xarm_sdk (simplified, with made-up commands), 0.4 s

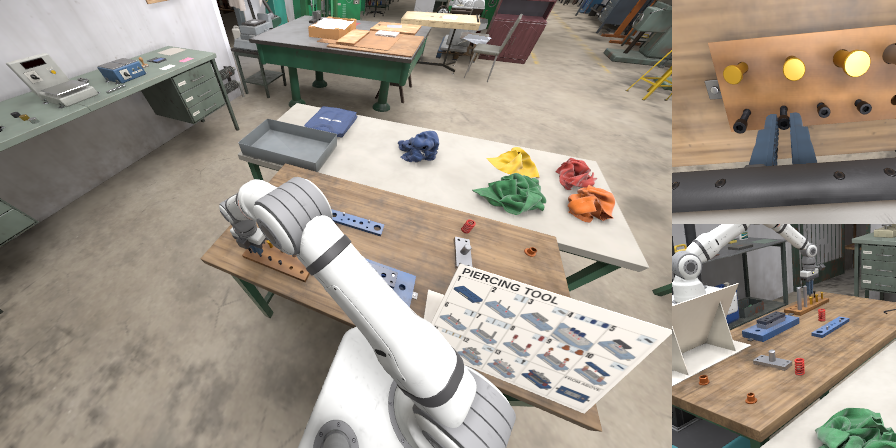R 263 626 62, 0 -1 -100, 5 -100 1, 11. Base. Camera -8 182 766, 56 26 -78, 42 -91 0
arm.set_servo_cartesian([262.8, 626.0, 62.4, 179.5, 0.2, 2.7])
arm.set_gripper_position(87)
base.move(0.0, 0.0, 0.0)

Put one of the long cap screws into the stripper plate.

arm.set_servo_cartesian([261.3, 606.8, 107.6, 179.5, 0.2, 10.0])
arm.set_gripper_position(0)
base.move(0.1, 0.0, 0.0)
